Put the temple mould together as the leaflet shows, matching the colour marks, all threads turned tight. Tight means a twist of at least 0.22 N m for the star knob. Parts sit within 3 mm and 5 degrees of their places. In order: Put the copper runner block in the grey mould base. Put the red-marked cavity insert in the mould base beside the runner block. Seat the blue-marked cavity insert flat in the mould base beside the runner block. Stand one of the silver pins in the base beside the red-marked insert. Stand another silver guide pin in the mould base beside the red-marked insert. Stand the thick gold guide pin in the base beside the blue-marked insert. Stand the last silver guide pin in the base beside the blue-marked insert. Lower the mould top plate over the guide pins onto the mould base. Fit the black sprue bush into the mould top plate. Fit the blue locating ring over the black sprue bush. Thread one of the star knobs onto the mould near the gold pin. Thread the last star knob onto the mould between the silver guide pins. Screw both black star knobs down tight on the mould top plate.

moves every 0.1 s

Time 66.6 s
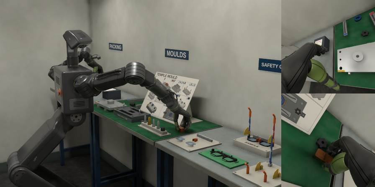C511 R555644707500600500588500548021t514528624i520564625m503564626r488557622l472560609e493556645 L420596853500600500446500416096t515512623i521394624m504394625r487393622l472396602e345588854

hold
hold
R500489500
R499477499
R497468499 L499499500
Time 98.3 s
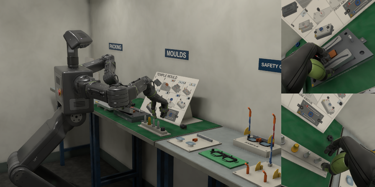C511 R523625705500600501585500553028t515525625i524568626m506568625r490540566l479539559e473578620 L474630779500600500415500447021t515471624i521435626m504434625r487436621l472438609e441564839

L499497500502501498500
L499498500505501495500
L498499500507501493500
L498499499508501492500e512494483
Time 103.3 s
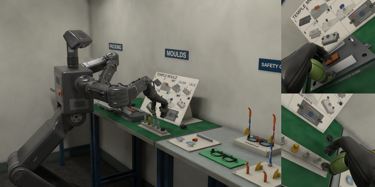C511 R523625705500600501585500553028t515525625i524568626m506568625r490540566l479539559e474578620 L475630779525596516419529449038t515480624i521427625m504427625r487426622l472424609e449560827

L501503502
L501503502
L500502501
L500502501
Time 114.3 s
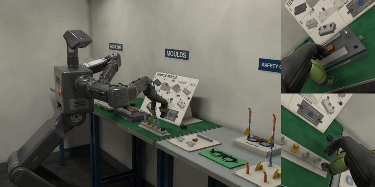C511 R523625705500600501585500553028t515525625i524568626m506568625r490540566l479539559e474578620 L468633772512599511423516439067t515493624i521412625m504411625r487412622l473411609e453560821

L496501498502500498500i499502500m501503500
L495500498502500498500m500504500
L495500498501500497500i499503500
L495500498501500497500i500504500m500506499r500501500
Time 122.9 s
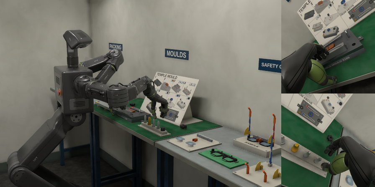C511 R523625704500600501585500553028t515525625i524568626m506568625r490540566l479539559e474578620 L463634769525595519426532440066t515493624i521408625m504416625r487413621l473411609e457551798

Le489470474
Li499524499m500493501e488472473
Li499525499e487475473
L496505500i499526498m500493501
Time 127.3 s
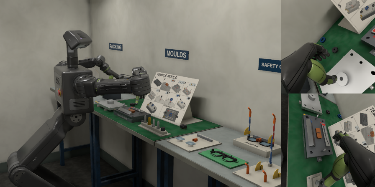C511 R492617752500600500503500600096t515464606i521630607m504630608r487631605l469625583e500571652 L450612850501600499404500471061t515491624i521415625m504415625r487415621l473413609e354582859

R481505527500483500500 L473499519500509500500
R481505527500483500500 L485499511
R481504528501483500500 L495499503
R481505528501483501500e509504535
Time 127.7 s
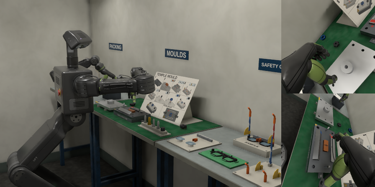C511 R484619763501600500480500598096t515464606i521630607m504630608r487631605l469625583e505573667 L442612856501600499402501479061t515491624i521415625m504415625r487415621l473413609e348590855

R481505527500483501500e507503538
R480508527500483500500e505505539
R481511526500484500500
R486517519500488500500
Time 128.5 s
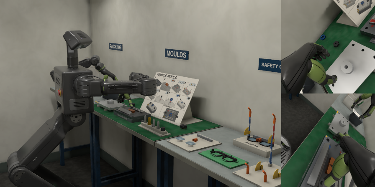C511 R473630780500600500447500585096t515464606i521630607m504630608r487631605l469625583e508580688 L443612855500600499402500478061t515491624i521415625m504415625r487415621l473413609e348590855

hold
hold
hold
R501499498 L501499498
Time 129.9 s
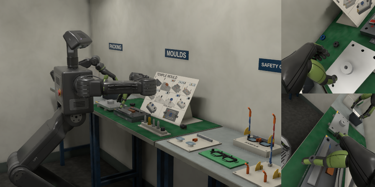C511 R473630780500600500447500585096t581526608i525639601m504646606r485638602l467624584e508580687 L443612855500600499402500478061t515491624i521415625m504415625r487415621l473413609e348589855

Rt492592460i503506494m500510497r496509494l493498501
Rt473558473i501503497m500502500
Rt479524490i499498503m500501500r499500500
Rt489501504i494481518m500484512r500492507l499499501
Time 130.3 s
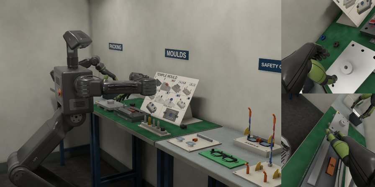C511 R473630780500600500447500585031t563600575i526641599m504651604r482643599l461623585e508580687 L443612855500600499402500478061t515491624i521415625m504415625r487415621l473413609e348589855

Rt491483512i490449530m499437521r502459521l501484513
Rt482468514i492420525m501401493r505414506l509441516
Rt471457505i496428511m502413458r507410468l516420488
Rt469460496m502454451r506441450l514436463
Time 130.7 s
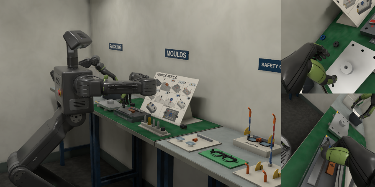C511 R473630780500600500447500585000t539565588i516561628m505548591r489548594l470550592e508580687 L443612855500600499402500478061t515491624i521415625m504415625r487415621l473413609e348589855

Rt479474495i501485497r503480460l511473459
Rt489489494i500497499
Rt496497497i500498499m500500497r500499494
Rt497497497i500497499m500500499l500500498 Lt503498501i500498500
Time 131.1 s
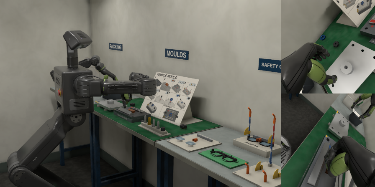C511 R473630780500600500447500585000t523547582i517552625m506544575r490540567l478538560e508580687 L443612855500600499402500478061t515491624i521415625m504415625r487415621l473413609e348589855

Lt526486500i501488499m500491501r500497501
Lt549461489i503464490m500469500r499486500l497494498
Ri500498500 Lt552439471i505450477m500449490r497461492l493481491
Lt526427456i504457475m500445478r496454484l490472484
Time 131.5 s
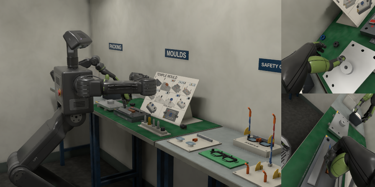C511 R473630780500600500447500585000t521544580i517550625m506544575r490540566l478539560e508580687 L443612855500600499402500478057t570446608i525373612m504375622r485388619l468401605e348589855

Ri500498500 Lt491436457i502480485m500462478r497463482l491474482
Lt482462474i501491491r498481488
Lt493489491i500498499m501500499r499491492
Lt498506505i495518515m500523516r500501501l499498497
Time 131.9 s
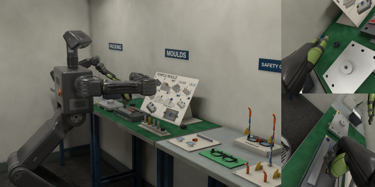C511 R473630780500600500447500585000t521544580i517547624m506544575r490540566l478539560e508580687 L443612855500600499402500478029t560398575i526359599m504351607r483360602l461380589e348589855

Lt495520513i491551529m500566520r502541517l501516510
Lt483533513i492579525m501596488r505586502l509557512
Lt471543503i496571510m502580459r507591467l515578485
Lt471538494i499543499m505542451r505556449l514561461
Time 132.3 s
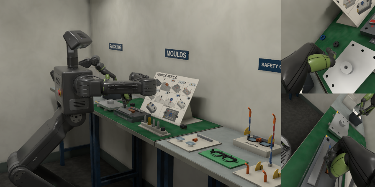C511 R473630780500600500447500585000t521544580i517547624m506544575r490540566l478539560e508580687 L443612855500600499402500478000t539435587i517440628m506452592r489453593l470451592e348589855

Lt478527493m502509474r503518461l510526463
Lt490512496i500504499m500502491l504504483
Lt494503496i501504499m500501497r500501495l501501494
R500497498500503500500 L500499497499498500500t497501498l500500495
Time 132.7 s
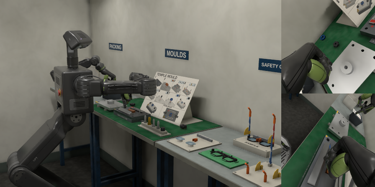C511 R473630780500600500447500585000t521544580i517547624m506544575r490540566l478539560e508580687 L443612855500600499402500478000t523454582i517449625m506456576r490460568l478462563e348589855

R502494495500509500500 L502500492497493501500t499501499i500503499
R504491493500515500500 L503502488495488502500t499501499r500500499
R506489491501521501500 L504502485494486502500
R506490490501525503500 L504502485493485502500
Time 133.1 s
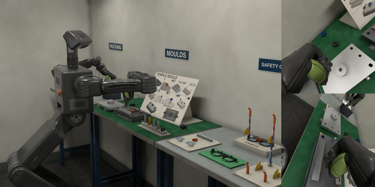C511 R474626777499600500466500594000t521544580i517547624m506544575r490540566l478539560e508576682 L444613851499600492407496464000t522455580i517452625m506456575r490460566l478462559e350586857

R506492490501526504500e498487485 L504503485493485503500
R506494491501525505500 L504503486493485503500
R506496492501525507500 L504503485493485503500
R505499492500525508500 L504503485493485504500
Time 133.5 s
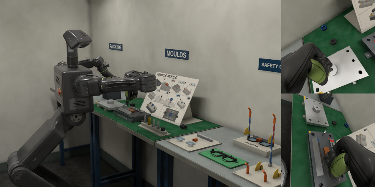C511 R477624773490599503509498600000t521544580i517547624m506544575r490540566l478539560e507573675 L446615843498598479420486442000t521455580i517452625m506456575r490460566l478462559e354581859

R505499492499525508500 L504502486494485505500
R505499493499525508500 L504502485494485505500
R505499493499525508500 L503503485493486505500
R505500493498525509500 L504503485493486506500
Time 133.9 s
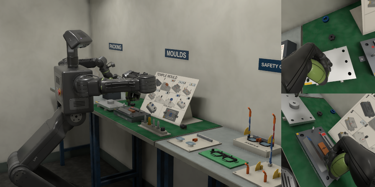C511 R479624771479598507545503589000t521544580i517547624m506544575r490540566l478539560e507574673 L448616837496595468436474428000t521455580i517452625m506456575r490460566l478462559e362574861

R505501492497524510500 L504503486494486506500
R506500492496524510500e500495500 L504502486494486506500
R505500493496524510500 L504502485493486507500e521482501
R504500493495523510500 L504503485494486508500
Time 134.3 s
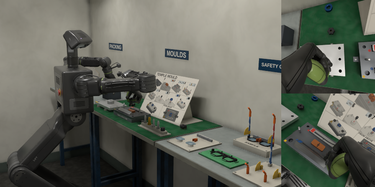C511 R481624768467594511573518566000t521544580i517547624m506544575r490540566l478539560e507573673 L450618830495591458456460420000t521455580i517452625m506456575r490460566l478462559e370567862

R505500492494523510500 L504503485494486508500
R505500492494523510500 L503503485494487508500
R505500493493522511500 L504502486494487508500
R505500493492521511500 L504503485494487508500
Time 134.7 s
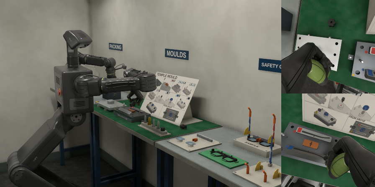C511 R483625765457589514586536536000t521544580i517547624m506544575r490540566l478539560e507572675 L452619824494585448478448417000t521455580i517452625m506456575r490460566l478462559e380561862

R504500493492521511500 L504503485494488509500
R504500492491521511500 L503503485494488510500
R505501492490521512500 L503503485494488510500
R504501493490520512500e500495508 L504503485494488510500
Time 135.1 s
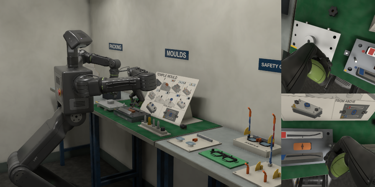C511 R485625763446583518584554501000t521544580i517547624m506544575r490540566l478539560e507572678 L454621817492579439502439421000t521455580i517452625m506456575r490460566l478462559e390558861

R504501493489520512500 L504503486494488510500
R504500493488519512500 L503504485494489510500e520494495
R504501493488519512500 L504505484494489511500
R504503493488518513500 L505507484495490510500
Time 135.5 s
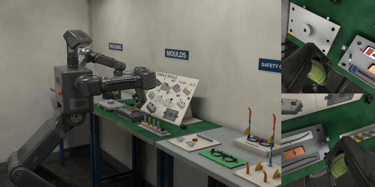C511 R487626760438575521568565467000t521544580i517547624m506544575r490540566l478539560e507571681 L456623810491571430526434429000t521455580i517452625m506456575r490460566l478462559e399555859

R504505493487518513500 L506511484496492509500
R503507495487516512500 L506514484497494506500
R501510499489513510500 L506516486498497503500
R498514501493509507500 L505516489
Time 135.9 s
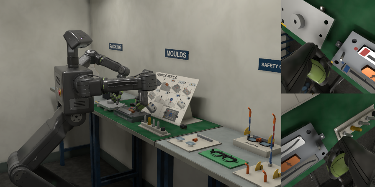C511 R488630759430568523546567441000t521544580i517547624m506544575r490540566l478539560e508574686 L459630804490567427536434434000t521455580i517452625m506456575r490460566l478462559e408557858

R496517504497504503500 L505516490
R496514504 L504513491
R498507502
hold
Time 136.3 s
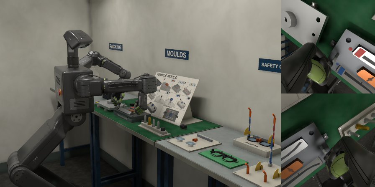C511 R487635761430567523544567440000t521544580i517547624m506544575r490540566l478539560e508577688 L461635801490567427536434434000t521455580i517452625m506456575r490460566l478462559e413559857

hold
hold
R499500499501501499500 L500499499501499499500
R498501499501503497500 L501499498502497498500
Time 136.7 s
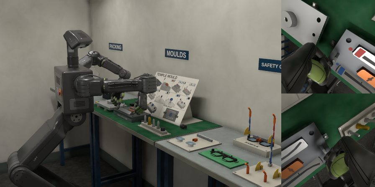C511 R487635761430568524544567440000t521544580i517547624m506544575r490540566l478539560e508577688 L461635801491568427536434434000t521455580i517452625m506456575r490460566l478462559e413559857

R497501499501503496500 L502499496503496497500
R497501499502503496500 L503499495504496497500
R497502500502504496500 L503499494503497497500
R497502500501503496500 L504499493502497497500
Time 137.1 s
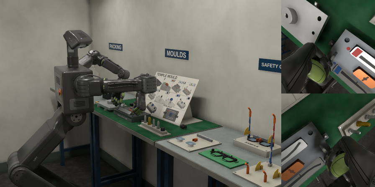C511 R486636761436571530544565439000t521544580i517547624m506544575r490540566l478539560e508577686 L463635799499571430537435433000t521455580i517452625m506456575r490460566l478462559e413558856

R497500502 L503499494
R497499502 L502499496
R498499503500501500500 L502499497501500500500
R498498503 L502498497
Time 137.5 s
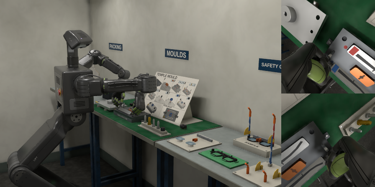C511 R485637762438572530545565438000t521544580i517547624m506544575r490540566l478539560e508577687 L464635798500573431537436433000t521455580i517452625m506456575r490460566l478462559e415557855

R498498502 L501498496
R497498502 L501498496
L501498497
hold
R498499501 Li501504499
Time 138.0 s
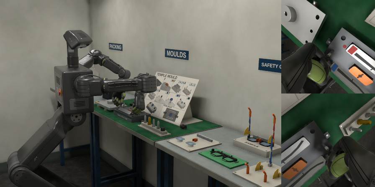C511 R485636763438572530545564438000t521544580i517549625m506544575r490540566l478539560e508576688 L465634797500573431537436432000t521455580i517449625m506456575r490460566l478462559e416557854

hold
Li501505498
L498500500i501505498
Ri500498499 L496501502
L496501501i500502499
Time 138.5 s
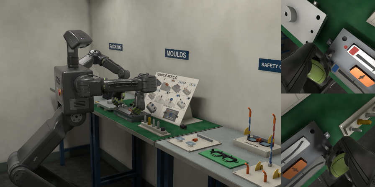C511 R485636763438572530545565438000t521544580i517549625m506544575r490540566l478539560e508576688 L464635798501573431537436433000t521456580i518454624m506456575r490460566l478462559e415557855

L498500499i500501500
Ri500499500 L500500497i500501500e503497498
L501499497
L501498496i500501500
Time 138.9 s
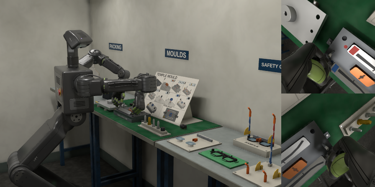C511 R485636763438572530545565438000t521544580i517549625m506544575r490540566l478539560e508576688 L464635798500573431537436433000t521456580i517453624m506456575r490460566l478462559e415556855

Ri501497499 L502498495i500501500
R498499502 L503498495
R497498503 L503498494
R496498505 L503498494
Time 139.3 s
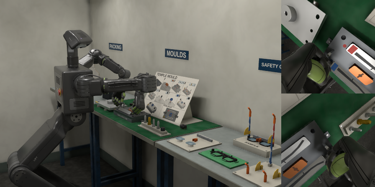C511 R485636763438572530545564438000t521544580i517551625m506544575r490540566l478539560e508576689 L465634797500573432537436432000t521456580i517449626m506456575r490460566l478462559e416556854

R496498505 L503498494
R496498505i500494498 L503499494i501506498
L502500494i501506498
Ri501492497
Ri501491497 Li501508498
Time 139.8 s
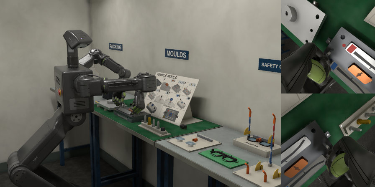C511 R485635764438573530545564437000t521544580i516553626m506544575r490540566l478539560e508576689 L465634797500573432537437432000t521456580i516446626m506456575r490460566l478462559e417556854

Ri502489496 Li502510497
Ri502488496 Le502512503
Ri502488495 Li502512496e501525507
Ri502488495 Li502513496e500529508
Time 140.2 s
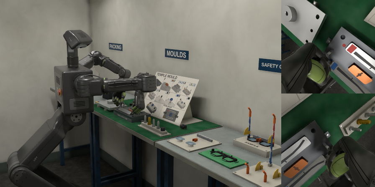C511 R485635764438573530545564437000t521544580i516552626m506544575r490540566l478539560e508576689 L465634797500573432537437432000t521456580i516447626m506456575r490460566l478462559e416561855

Ri502487495 Li502513495e502528505
Ri502488495 Li502513495e500527505
Ri502486495 Li502514495e500528504
Le500528503
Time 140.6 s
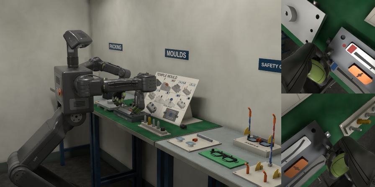C511 R485635764438573530545564437000t521544580i516553626m506544575r490540566l478539560e508576689 L465634797500573432537437432000t521456580i516447626m506456575r490460566l478462559e415572858

Ri503485494e500499503 Le502527500
Re500498502 Li503517494e503526499
R497498503i503484494 L503497493i503517493
R496497504i502483493 L503496493i503518493
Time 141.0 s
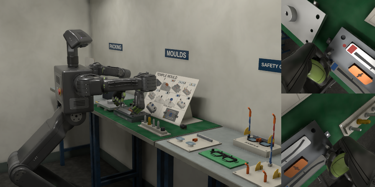C511 R485635764438573530545564437000t521544580i517554626m506544575r490540566l478539560e508575689 L465634797500573432538437432000t521456580i517448626m506456575r490460566l478462559e415581858

R496495504503500497500i502482493 L503494492
R495494503506499494500 L504493493499500498500
R494493502508499490500i504480493 L503493492500501496500i501520492
R494493501509500487500i504479492 L501493491502501493500i502521491
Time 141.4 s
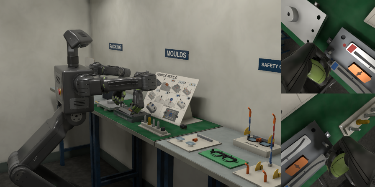C511 R484634764445576533551563441000t521544580i516556627m506544575r490540566l478539560e508573687 L465632797501574432537437432000t521456580i519447626m506456575r490460566l478462559e415580859

R494494501510500487500i504477492 L500494491504500490500i502521491
R494494501511500487500i504477491 L500495491505500488500i503522491
R493495501510500486500i505476491 L500496491506501486500i505522490
R493495502510499486500i504475490e499492496 L500496491507501486500i505523490
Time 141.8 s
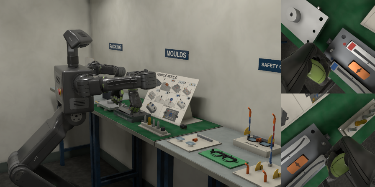C511 R484633763459581542562559448000t521544580i517554626m506544575r490540566l478539560e507570683 L465631796511578438529438427000t521456580i517448626m506456575r490460566l478462559e413579860

R494495503511499487500i505475489e498492498 L499497491508501485500
R493496503511499487500i506473488 L500497490508501485500i505523489
R493497503510499486500i505474488 L500497490507501485500
R492498504510499486500e502516504 L500498490507501485500e506528497
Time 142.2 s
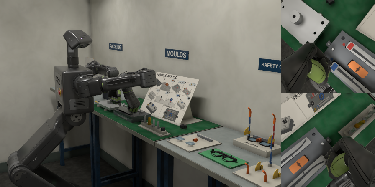C511 R484632762478582554575549455000t521544580i517550625m506544575r490540566l478539560e507568681 L464631796528582450515445418000t521456580i517450625m506456575r490460566l478462559e412578860

R491498505511498487500i505475488e504548503 L501498491507501485500i506524489e510556492
R492499505510499488500e502558502 L502498492505501487500i506525488e509556488
R494498505507499492500e499536505 L503498492502501491500e506533490
Li506525488
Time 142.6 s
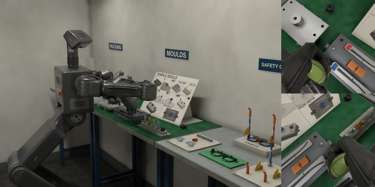C511 R483632762492578562582541460000t521544580i517549625m506544575r490540566l478539560e507586680 L463630796541581458507452413000t521456580i517450625m506456575r490460566l478462559e413597857

Li506525487
hold
Li506526487
R494500507503499499500 L503500492499501498500
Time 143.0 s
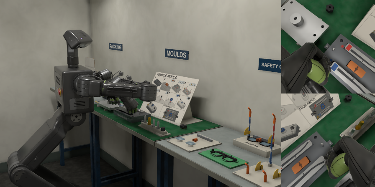C511 R483632762492578563582540460000t521544580i517549625m506544575r490540566l478539560e507586680 L463630796542581458506452413000t521456580i517451625m506456575r490460566l478462559e413597857

R493501507504499498500i505476488e499511508 L503501493
R492501507e499513507 L504502493i506525487
R492500507503498499500e499511507 L504502493
hold
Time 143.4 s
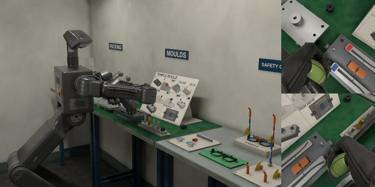C511 R483633762495577564583539460000t521544580i517549625m506544575r490540566l478539560e507590681 L463632796542581459507452412000t521456580i517452624m506456575r490460566l478462559e412598857

Li506524487
Ri505476487
hold
hold
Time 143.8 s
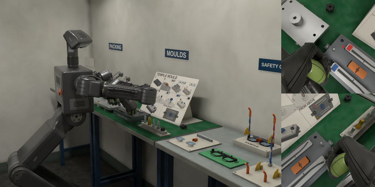C511 R483633762495576564583539461000t521544580i517549625m506544575r490540566l478539560e507590681 L463632796542581459506452412000t521456580i517453624m506456575r490460566l478462559e412598858

R494498508502498500500i506475487
R494499508i506474486 L504500493
R493499508 L503501494
R493500508 L503502493
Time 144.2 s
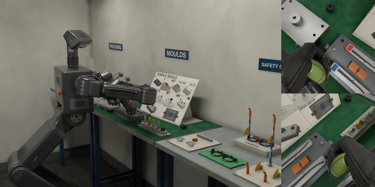C511 R482634762495576564584538461000t521544580i517550625m506544575r490540566l478539560e507591681 L463633797542581459506452412000t521456580i517453624m506456575r490460566l478462559e411598858

R493502508i506473486 L503502492
R494503507 L504502492i506523487
R494503507 L504503492
R494502507i506472485 L503503492
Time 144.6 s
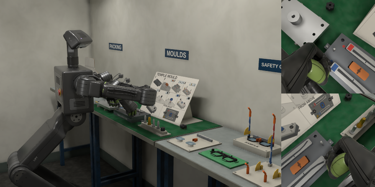C511 R482636762495576564584538461000t521544580i517549625m506544575r490540566l478539560e507592681 L463635797542581459506452412000t521456580i517452624m506456575r490460566l478462559e411599858

R493502507 L503502492i506525486
L503501492
hold
Ri506473485 Li506525486
hold
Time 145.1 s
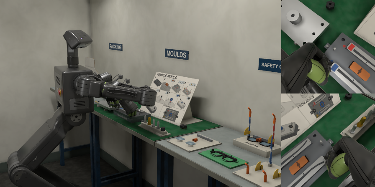C511 R482637762495576564584538461000t521544580i517548625m506544575r490540566l478539560e507593681 L463636797542581459506452412000t521456580i517452624m506456575r490460566l478462559e410600858

L503498492500501499500
R495498505 L502498494502501503500
R496499503 L501497496504501506500i506526486
R497499502i506474485 L501497497505502508500e521488493
